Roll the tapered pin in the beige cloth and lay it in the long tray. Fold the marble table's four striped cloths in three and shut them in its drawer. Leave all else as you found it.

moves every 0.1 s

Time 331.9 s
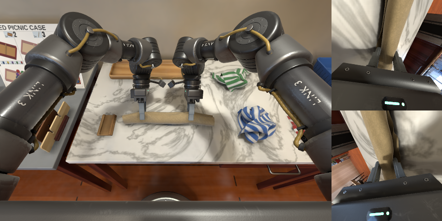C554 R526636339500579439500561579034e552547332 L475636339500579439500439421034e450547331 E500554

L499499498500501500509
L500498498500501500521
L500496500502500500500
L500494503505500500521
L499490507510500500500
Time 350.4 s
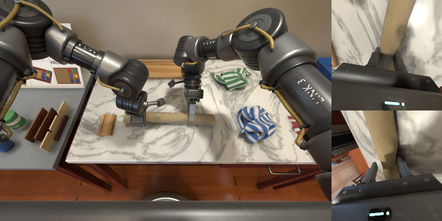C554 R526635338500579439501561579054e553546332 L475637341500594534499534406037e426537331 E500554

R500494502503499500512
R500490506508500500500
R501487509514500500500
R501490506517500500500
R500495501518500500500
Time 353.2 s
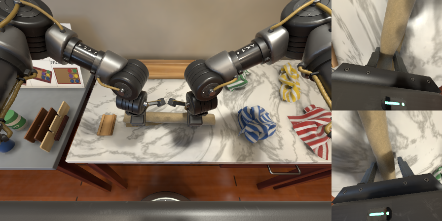C554 R525637341500594534501466594059e573537332 L475637341500594534499534406037e426537331 E500554

R500499499500500500496
hold
R500500500500500500496
hold
R500500500500500500496
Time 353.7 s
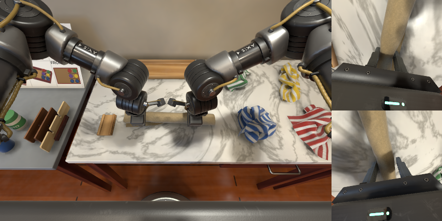C554 R526637340500594534501466594051e573537332 L475637341500594534499534406037e427537331 E500554

hold
R500500500500500500496
hold
R500500500500500500496
hold
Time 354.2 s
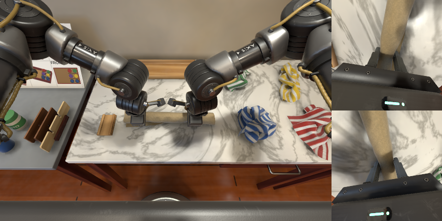C554 R525637340500594534501466594039e573537332 L475637341500594534500534406037e426537331 E500554

R500500500500500500496 L500500500500500500506
hold
R500499499500500500496
hold
R500500500500500500496
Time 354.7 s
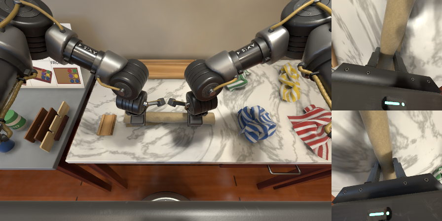C554 R525637340500594534501466594035e573537332 L475637341500594534500534406037e426537331 E500554

hold
hold
hold
R500494501 L500494501
R500488503 L500488502
R500483504 L500483503
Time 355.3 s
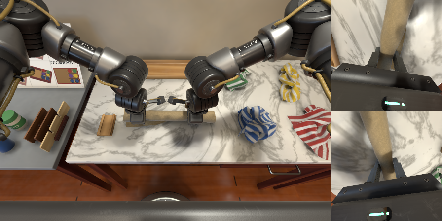C554 R525634341500594534501466594035e574535331 L475634341500594534500534406037e426536331 E500554

R500481504 L500481505501500500500
R498481506 L498481506
R496483509 L496483509
R492486513 L492486513
R488488518 L488488518
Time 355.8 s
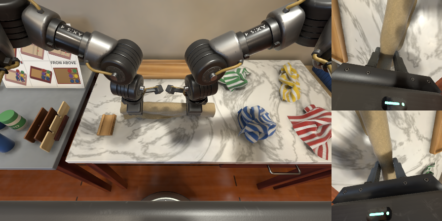C554 R523625346500594534501466594035e574529330 L473625346500594534500534406037e422529329 E500554

R484490522e487492499 L484490521499500500500
R482491523499500500500 L482491523
R482491524 L481492524e481493494
R482491524 L482492524500500500500e484495495
R483492524500500500500 L482491525e484496495
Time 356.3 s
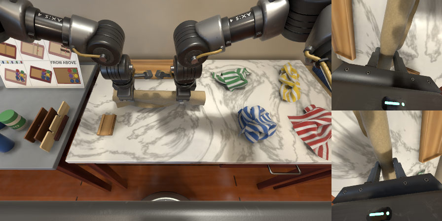C554 R514621359500595532501468595035e567526330 L464621359500594533500533406037e412526327 E500554

R483492524 L482492524499500500500
R482492523 L482492523
R484492521499500500500 L483492521
R487494517 L487493517500500500500
R492495512 L491495512
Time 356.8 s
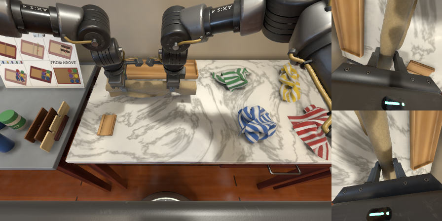C554 R506617369500595531501469595035e559526330 L456617370501595531499531405037e405525324 E500554

R496497506 L496497506
hold
hold
hold
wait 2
B502500500
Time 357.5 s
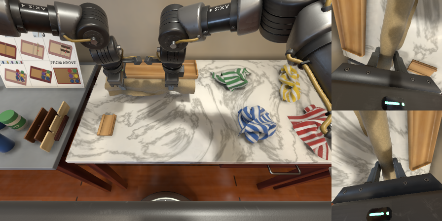C554 R505617370500595531501469595035e557526330 L455617371500595532500532405037e405525324 E500554

B504500500
B505500500
B506500500
B508500500
B509500500
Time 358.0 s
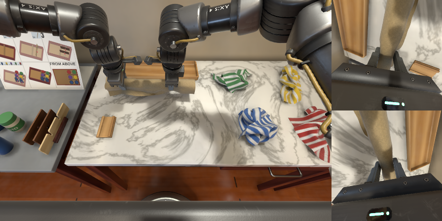C554 R505617371500595531501469595035e557526330 L455617371500595532500532405037e405525324 E500554

B510500500
B510500500
B510500500
B511500500
B510500500
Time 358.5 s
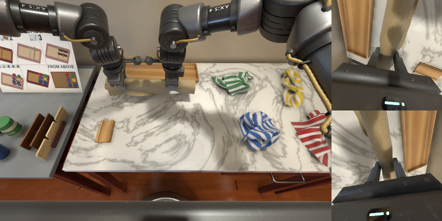C554 R505617371500595531501469595035e557526330 L455617371500595532500532405037e405525324 E500554

B510500500
B509500500
B508500500
B506500500
B505500500
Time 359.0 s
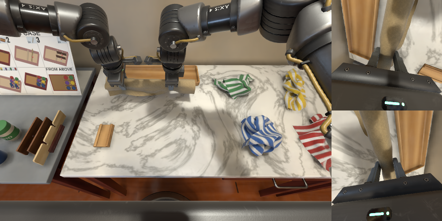C554 R505617370500595531501469595035e557526329 L455617370500595532500532405037e405525324 E500554

B503500500
B502500500
hold
B502500500
B504500500
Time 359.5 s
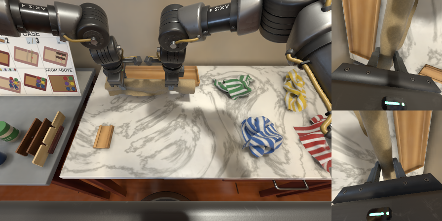C554 R505617371500595531501469595035e557526330 L455617371500595532500532405037e405525324 E500554

B506500500
B508500500
B509500500
B510500500
B510500500
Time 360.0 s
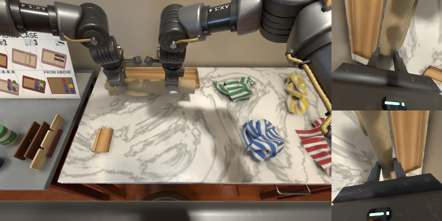C554 R505617370500595531501469595035e557526330 L455617371500595532500532405037e405525324 E500554

B509500500
B508500500
B507500500
B505500500
hold
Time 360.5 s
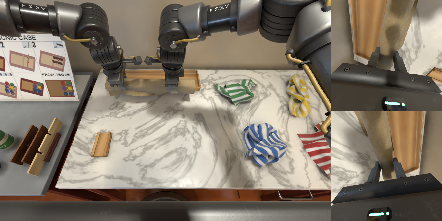C554 R505617370500595531501469595035e557526329 L455617370500595532500532405037e405525324 E500554

hold
hold
hold
hold
hold
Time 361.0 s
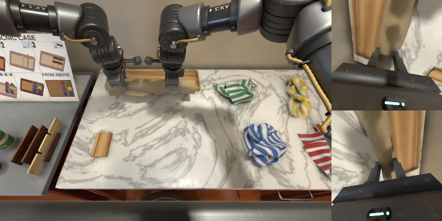C554 R505617370500595531501469595035e557526330 L455617371500595532500532405037e405525324 E500554

hold
hold
R500499506 L500499506
R500500513501500500500 L500500513501500500500
R501501520 L500501520
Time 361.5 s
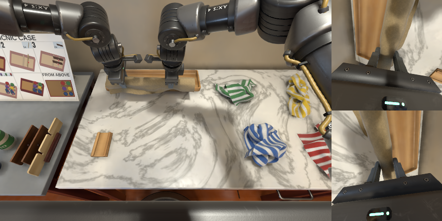C554 R505617374500595532501468595035e556527330 L455617374501595532500532405037e405526325 E500554

R501501525502500500500 L501501525501500500500
R501500527 L501500527502500500500
R501500527502500500500 L500500527
R500500527 L500500528502500500500
R500500527502500500500 L500500528502500500500
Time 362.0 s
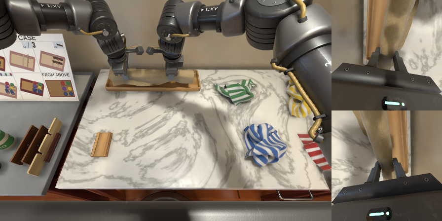C554 R505617389500594534501466594035e551530330 L455618389501594534499534406037e411529327 E500554

R500500528502500500500 L500500528502500500500
R501500528502500500500 L501500528502500500500e519503505
R501500527502500500500 L501500527502500501500e521504505
R501500526502500500500 L501500527502500501500
R501502522502500500500 L500502522502500500500
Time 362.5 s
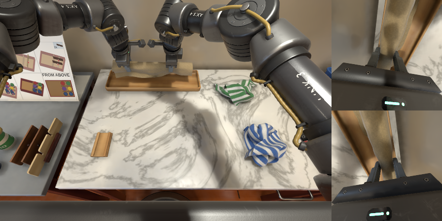C554 R505618403500593536501464593035e541537329 L455618403500593536499536407037e421533330 E500554

R500505517 L500505516
R500508510 L499507510
R500510505499500500500 L500510505499500500500
R501512501 L500511501
R500513500499500500500 L500513499499500501500
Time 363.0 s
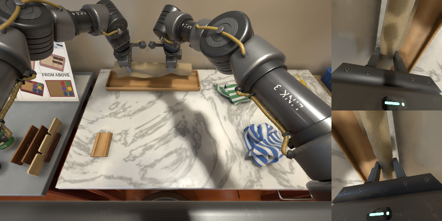C554 R505623407500593536501464593035e534545327 L455623407501593536499536407037e426538331 E500554

R500513498499500500500 L500513498498500501500
R500512497498500500500 L500512497
R500510495497500500500 L500511495497500500500
R499509493497500500500 L500510493496499500500
R500507492496500500500 L500508492496500500500
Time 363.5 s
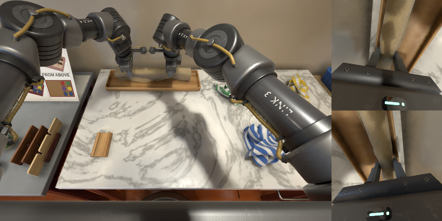C554 R505629405500595532501468595035e531550326 L455629405500595531499531405037e428542332 E500554

R500508491496500500500 L500507491496500500500
R500507490496500500500 L500506490496500500500
R500506490495500500500 L500506490495500500500
R500505489495500500500 L500505489495500500500
R500504489495500500500 L500504489495500500500
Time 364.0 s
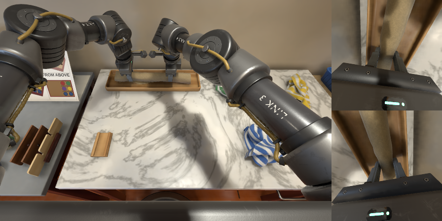C554 R505633400500597524501476597035e530553326 L455633400500597523499523403037e429544332 E500554

L500502493
R500500498
hold
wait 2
R501501499 L500500499
R501502499 L500502499
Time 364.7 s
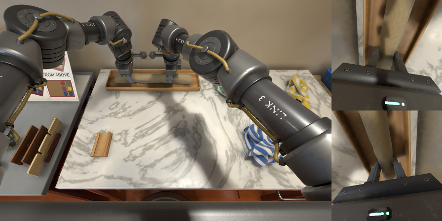C554 R505634398500598521501479598035e530553326 L455634399500598521499521402037e429544332 E500554

R501503499 L500503499
R500503500 L500503500
R500503499 L500503499
R500503499 L500503499
R500498500 L500499500
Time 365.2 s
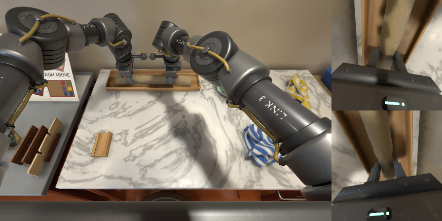C554 R505635398500598521501479598035e530554326 L455635399500598521499521402037e429545332 E500554

hold
hold
R500500500
hold
hold
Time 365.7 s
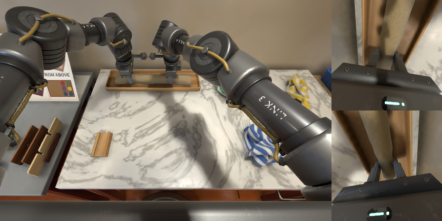C554 R505635398500598521501479598035e530554326 L455635399500598521499521402037e429545332 E500554

R500500500500499500510 L500500500500499500510
R500501500500499500517 L500501500500500500515
hold
hold
R500500500
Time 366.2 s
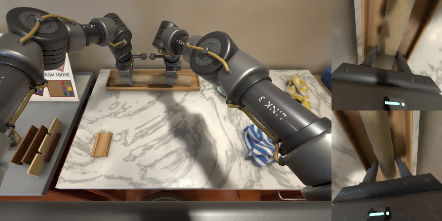C554 R505635398500598521500479598052e530554326 L455635399500598521499521402052e429545332 E500554

R500500500500500500511 L500500500500499500511
hold
hold
hold
R500493498 L500493499
R500486497 L500486497499501500500
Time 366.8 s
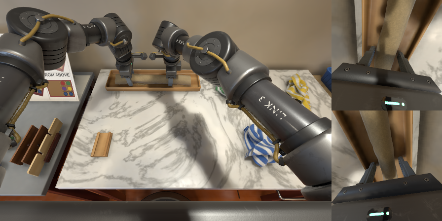C554 R505635398500598521500479598063e530553326 L455635399500598521500521402063e429545332 E500554

R501479496 L500479495
R501475494 L501475493
R502474492499501500500 L500474492
R504475489 L499475489
R507476483498500500500 L497476481498500500500
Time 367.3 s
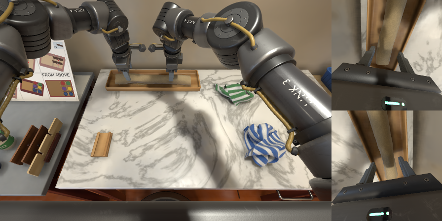C554 R506622395500598521501479598063e538540328 L455622395500598521499521402063e424535331 E500554

R511475477497500500496 L496476474497500500496
R515475471496500500500 L495476467496500500500
R517475467495500500494 L494475462495500500497e475476489
R518475465495500500500 L494475460495500500500
R518475465495500500500 L494475460495500500500
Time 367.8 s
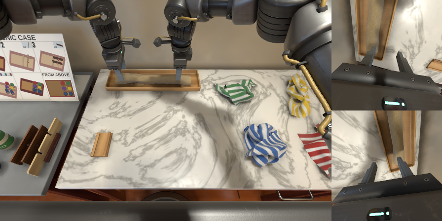C554 R513610382500599515501485599057e557525329 L453610380500599515499515401058e411524326 E500554

R518475465495500500500e530470492 L494475461495500500500e481472485
R518476465495500500497e527467489 L494475460495500500496e483470484
R518476464495500500500 L493475460495500500500e484470482
R518475464495500500500e525474488 L493475460495500500500e485471481
R518475465495500500500e524476487 L494475460495500500500e485475481
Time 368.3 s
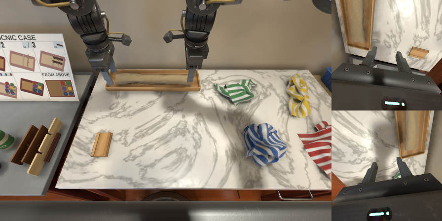C554 R522597363500600509500491600054e573510324 L449597359500600508499508400054e402509317 E500554

R517476466495500500497e522475485 L495475461495500500497e485479482
R516479469495500500500e519479486 L495478465495500500500e490477481
R514482473495501500500 L495481470496500500500e492477482
R510487480 L496486477496500500500e494485487
R507491487497500500500e506489492 L498490484
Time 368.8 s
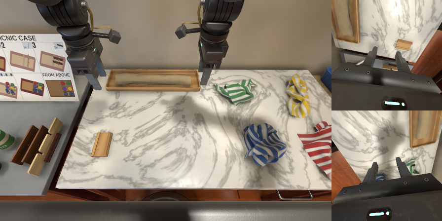C554 R530586348500600502501498600051e583500318 L447586342500600502499502400051e396499308 E500554

R504496494 L498495492
R501498498
hold
R500500500
L501500500
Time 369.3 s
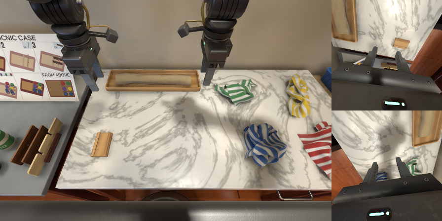C554 R531584345500600500501500600051e584498316 L446584338500600500499500400051e395498307 E500554

B500500494
B500500485
B500500473
R502500500 L502500500 B500500462
L503500501 B500500451
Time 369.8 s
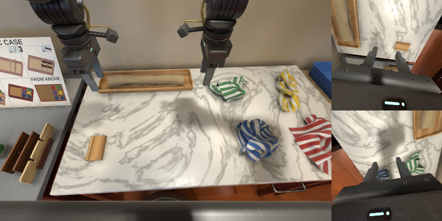C554 R532584345500600500501500600051e584498316 L446584338500600500499500400051e395498307 E500554

B500500444
R502500499 B500500436
B500500430
B500500425
B500500422
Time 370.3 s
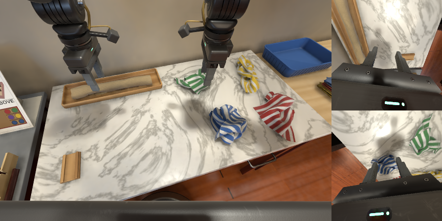C554 R532584345500600500501500600051e587498313 L446584339500600500499500400051e398498310 E500554

B500500421
B500500421
B500500421
B500500425
B500500429
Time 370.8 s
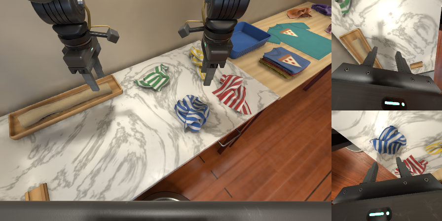C554 R532584345500600500501500600051e585498316 L446584339500600500499500400051e395498307 E500554

B500500437
B500500444
B500500453
B500500463
R498500500 L499500499 B500500472
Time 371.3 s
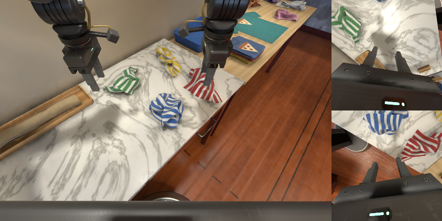C554 R532584345500600500501500600051e584498316 L446584339500600500499500400051e395498307 E500554

B500500483
R498500500 L498500499
hold
hold
hold
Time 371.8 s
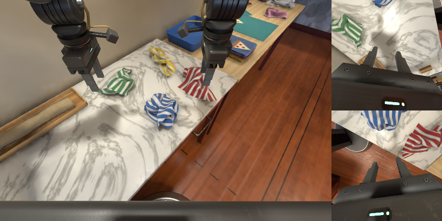C554 R531584345500600500501500600051e584498316 L446584338500600500499500400051e395498307 E500554

hold
R502502499500502501500
R504505497500505502500
R506508495500509503500
R508511494500512504497
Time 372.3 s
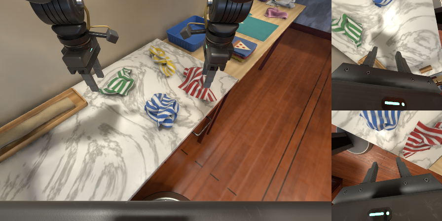C554 R533586344498600500508500600051e588500316 L446584338500600500499500400051e395498307 E500554

R510513493500514505500
R512515492500516505500
R512516492500518505500
R511516492500517506500
R512516492500517506500
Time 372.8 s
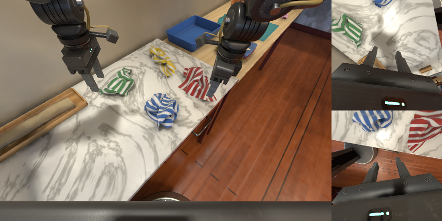C554 R538593341490599502534502594048e601508316 L446584338500600500499500400051e395498307 E500554

R513515492499517506500
R512515492499517506500
R512516493500517505497
R512516493500517505500
R512516492500517506500e522514490
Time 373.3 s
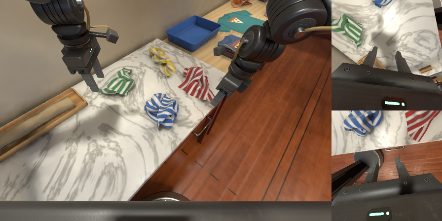C554 R545603336480598506563508577045e615518313 L446584338500600500499500400051e395498307 E500554

R512516492500518506500
R512515493500517505500
R513516492500517505500
R513516493500517506500
R512515493500517506500
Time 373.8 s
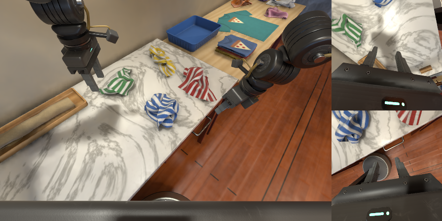C554 R551611332473595514583516554045e626526307 L446584338500600500499500400051e395498307 E500554

R513515493500517505497
R513515492500517505497
R512515493500517506500
R511516494500517506500
R511517495500517506500
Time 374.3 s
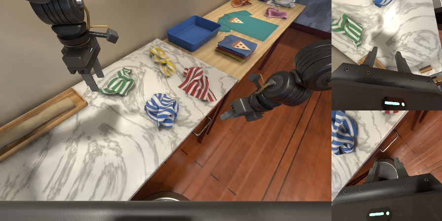C554 R558619329469592523593525525042e636536299 L446584338500600500499500400051e395498307 E500554

R509517496500516506500
R506518498500515508500
R502519500499513511500e515522482
R499519501500512514500e517524478 Le500501500
R497519503500511515500
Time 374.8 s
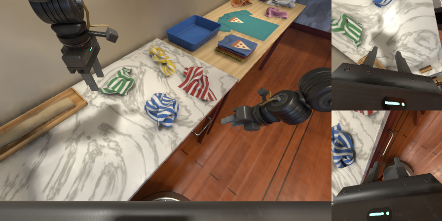C554 R560628328462588530592539503042e644547291 L446584338500600500499500400051e395498307 E500554

R496520504500511515500
R495521506500511515500
R494520506501510515500
R495519506501510515500
R495519506500511515500
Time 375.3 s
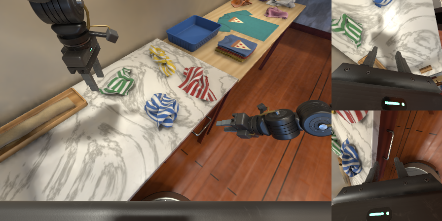C554 R558639331447576539577562485042e648561282 L446584338500600500499500400051e395498307 E500554

R496519506500511515500
R495519506501511515500
R495519506501510515500
R495520506501510515500
R495518506501510514500
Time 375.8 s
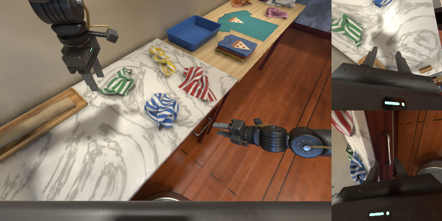C554 R556650334438559551551581471042e647574278 L446584338500600500499500400051e395498307 E500554

R494516506501509512500
R493513507500506508500
R491511508500503505500
R489510510e489510512
R488510510e488509514
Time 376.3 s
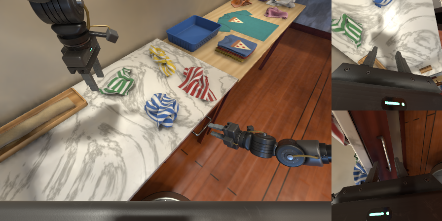C554 R552658338435550557537587466042e642583280 L446584338500600500499500400051e395498307 E500554

R488510511
R488511511
R488509511
R489507509
R494504505
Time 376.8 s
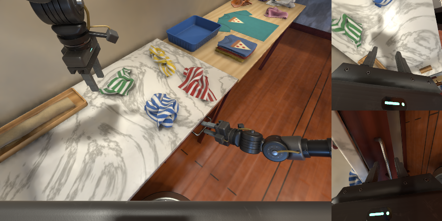C554 R545663344435550558537587466042e636588286 L446584338500600500499500400051e395498307 E500554

R498501502
hold
hold
hold
R500500500500501500460
R500500500500501500460
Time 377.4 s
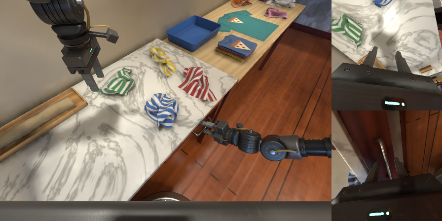C554 R545663344436550558537587466042e636589287 L446584338500600500499500400051e395498307 E500554

R500500500500500500460
R500500500500500500460
hold
hold
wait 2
R500498499
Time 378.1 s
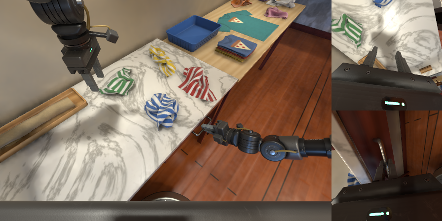C554 R545664344436550558537586466010e636589287 L446584338500600500499500400051e395498307 E500554

R502498498
R504498496
R505498495
R506498494
R507498493
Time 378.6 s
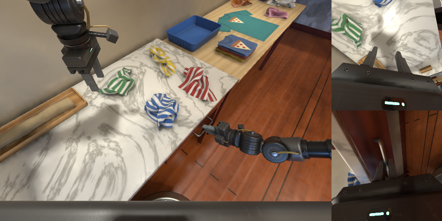C554 R546664343436550558538586466010e637588285 L446584338500600500499500400051e395498307 E500554

R507498493
R506498494
R506498494
R506498494
R506498494
